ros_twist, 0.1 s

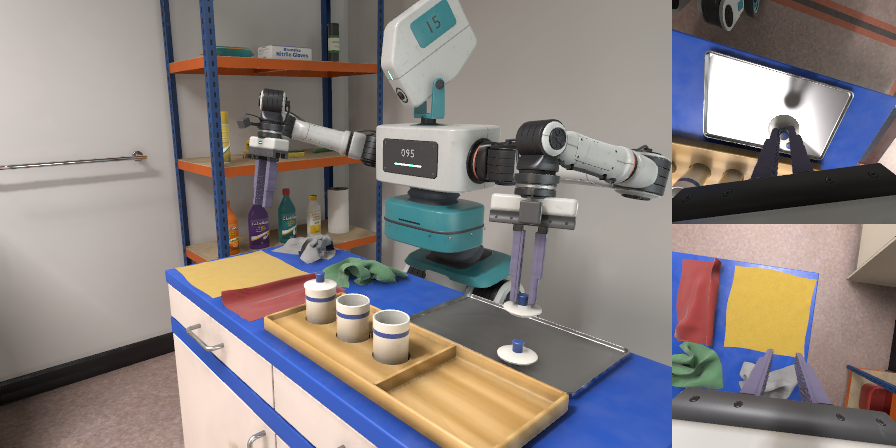R 497 -185 156, 17 0 -99, -1 -100 0, 40. L 401 518 88, 16 6 -98, -40 91 -1, 17. Base. Camera 1114 934 404, -59 -77 -24, -79 61 -1

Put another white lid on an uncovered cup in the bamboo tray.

right_twist: {linear: {x: 0.000, y: 0.000, z: 0.000}, angular: {x: 0.00, y: 0.00, z: 0.00}}
right_gripper: {position: 0.040}
left_twist: {linear: {x: 0.107, y: -0.083, z: 0.065}, angular: {x: 0.00, y: 0.00, z: 0.00}}
left_gripper: {position: 0.014}
cmd_vel: {linear: {x: 0.000, y: 0.000}, angular: {z: 0.00}}
